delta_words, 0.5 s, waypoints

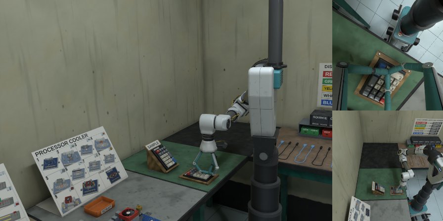R 174 717 1436, -1 100 0, -57 -1 -82, 0, tips 0 -5 167, 6 4 168, -5 3 168. Base. Camera 724, -1 24 97, 100 6 0

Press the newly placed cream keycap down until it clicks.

R right 1 up 3 tipright 1t500505497i493495495m508494495 B500500500
